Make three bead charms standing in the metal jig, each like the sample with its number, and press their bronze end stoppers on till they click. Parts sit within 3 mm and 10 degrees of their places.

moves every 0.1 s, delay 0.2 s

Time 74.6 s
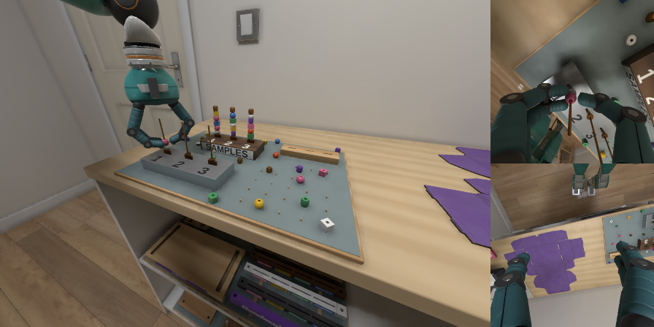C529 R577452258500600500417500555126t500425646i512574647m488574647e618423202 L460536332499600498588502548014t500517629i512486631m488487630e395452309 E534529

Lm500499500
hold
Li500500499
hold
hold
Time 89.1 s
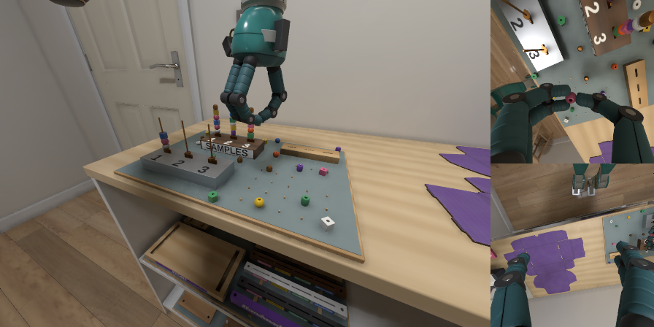C529 R577451258500600500417500555126t500425646i512574647m488574647e618423203 L502519321497600497578505562006t500513629i512490631m488490631e427463329 E534529

L443492515500507501500
L444493515500507500500
L446493514500506500500
L456496511500505501500
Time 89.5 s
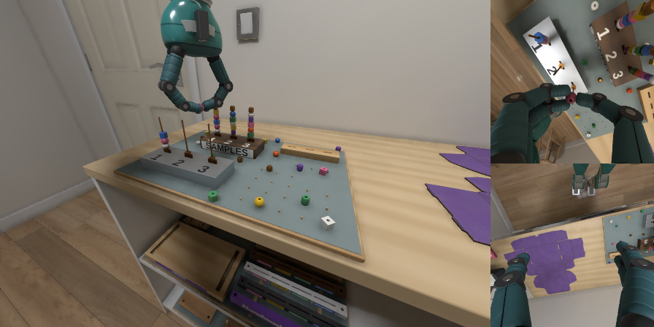C529 R577451258500600500417500555126t500425646i512574647m488574647e618423203 L477516327496600497584505554006t500513629i512490631m488490631e403451316 E534529

L470499508500504501500
L484501504
hold
L500500500
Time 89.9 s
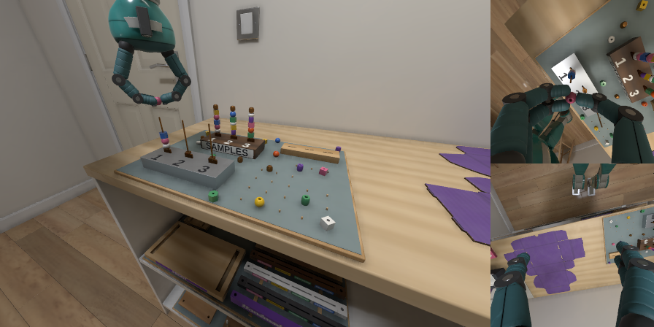C529 R577451258500600500417500555126t500425646i512574647m488574647e618423203 L460514331495600497587506548006t500513629i512490631m488490631e394443305 E534529

hold
hold
L502505502
L503510503
L502511502
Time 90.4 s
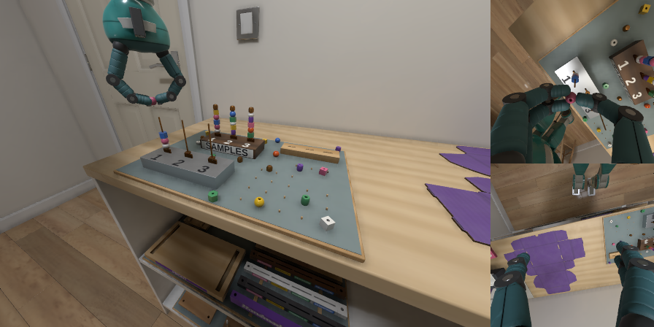C529 R577451258500600500417500555126t500425646i512574647m488574647e618422203 L459515331495600497587506548006t500513629i512490631m488490631e395444306 E534529

L500510501
L500508500
L500506500
L500505500
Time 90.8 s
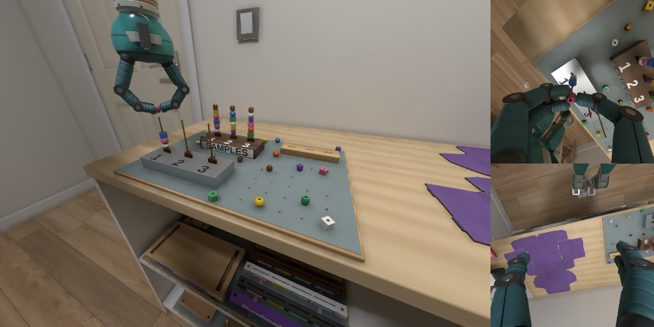C529 R577451258500600500417500555126t500425646i512574647m488574647e618422203 L460519332495600497587506548006t500513629i512490631m488490631e395445307 E534529

L500506500
L500509500
L500512500
L500513500
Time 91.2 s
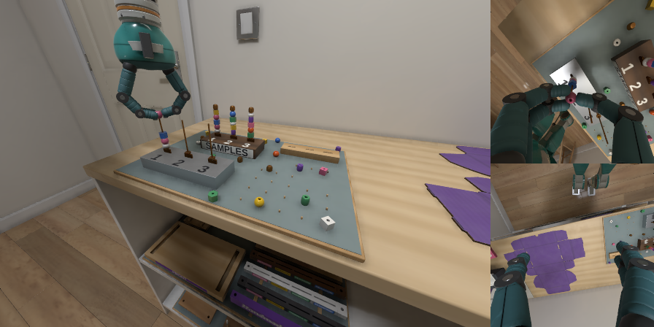C529 R577451258500600500417500555126t500425646i512574647m488574647e618422203 L460522332495600497587506548006t500513629i512490631m488490631e396446308 E534529

L499513500
L499509501
L500505501t500499500
Lt500499500i500501500m500501500
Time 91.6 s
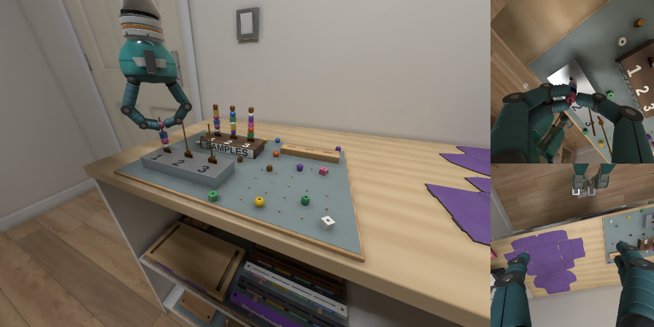C529 R577451258500600500417500555126t500425646i512574647m488574647e618422203 L460528332495600497587506548006t500513629i512490631m488490631e396448309 E534529

Lt500501500i500499500m500499500
Lt500502500i500498500m500498500
Lt500504500i500496500m500496500
hold
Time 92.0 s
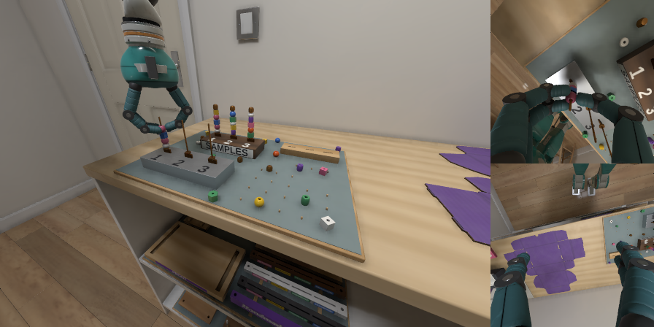C529 R577451258500600500417500555126t500425646i512574647m488574647e618423203 L460528332495600497587506548008t500514629i512489631m488489631e396448309 E534529

Lt500501500i500497500m500496500
Li500498500
hold
hold
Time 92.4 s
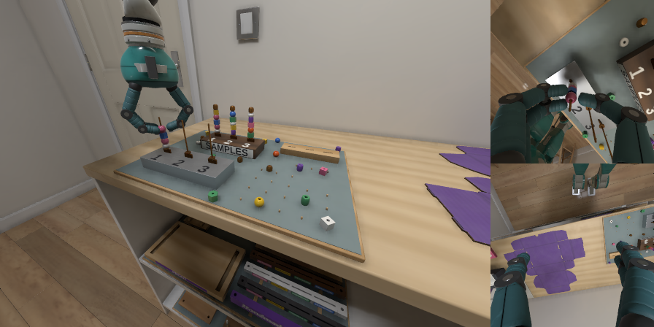C529 R577451258500600500417500555126t500425646i512574647m488574647e618423203 L460528332495600497587506548015t500516629i512485631m488484631e396448309 E534529

hold
L501487499
L503475499500499500500
L513471498500498499500
L525475497500497500500
